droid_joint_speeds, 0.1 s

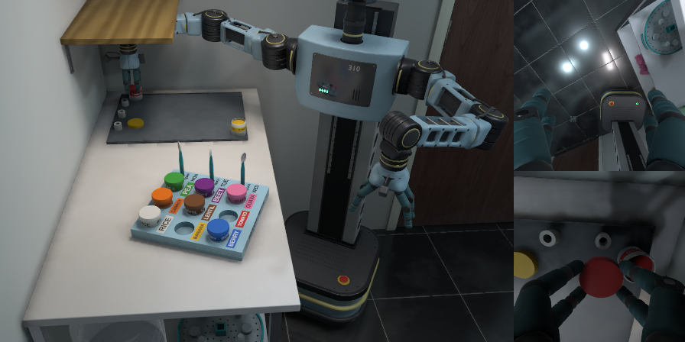R joints 76 111 -79 61 -84 90 -83, 178 -751 903, 1 1 -100, -84 -55 -1, 40, tips 19 -26 130, 19 31 131, -19 29 131, -19 -24 131. L joints 88 44 -74 85 -93 104 -50, 531 237 949, 0 0 -100, 0 -100 0, 112, tips 19 66 131, 19 -66 131, -19 -66 131, -19 66 131. Torso joints 608. Base. Camera 1452 313 1676, -75 -33 -58, -42 91 2

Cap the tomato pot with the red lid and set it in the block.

[-0.06, -0.09, 0.00, -0.49, 0.03, 0.00, -0.40, 0.77, 0.000, 0.000, 0.000, 0.000, 0.000, 0.000, 0.000, 0.000, 0.000, 0.000, 0.000, 0.000, 0.00, 0.00, 0.00, 0.00, 0.00, 0.00, -0.01, 0.00, 0.000, 0.000, 0.000, 0.000, 0.000, 0.000, 0.000, 0.000, 0.000, 0.000, 0.000, 0.000, 0.000, 0.000, 0.000, 0.00]
